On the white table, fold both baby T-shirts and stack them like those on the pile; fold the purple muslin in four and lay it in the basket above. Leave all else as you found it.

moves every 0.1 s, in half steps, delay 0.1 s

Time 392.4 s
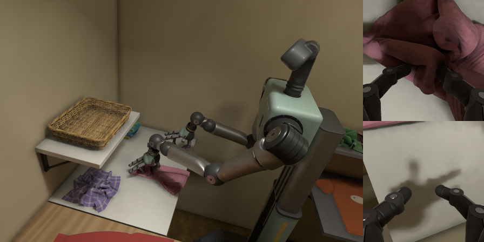C531 R527725546467594509409466522031t500475645i523602629m500523647r477602629e633696533 L486745508485598511596511525032t500526645i523399631m500476647r477398629e565680445

L501494497i500499499
hold
hold
hold
L505478497
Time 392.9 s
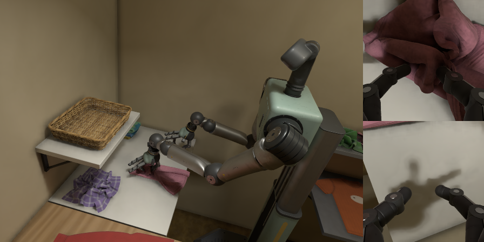C531 R527725546467594509409466522031t500475645i523602629m500523647r477602629e633696533 L486744508485598511596511525032t500526645i523397629m500476647r477398629e565680445

L507456496
L506448494
L507454492499498498500
L512462477499490498500
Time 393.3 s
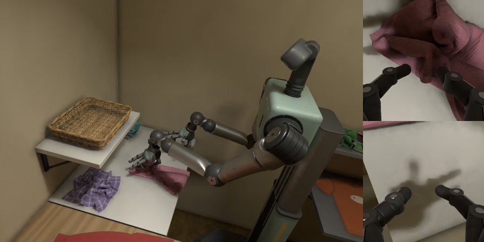C531 R527725546467594509409466522031t500475645i523602629m500523647r477602629e633696533 L487737507485598512596511525032t500526645i523397629m500476647r477398629e566681444

L520470463500482500500
L525476455500478500500
L525476455500476500500
L524476454500476500500
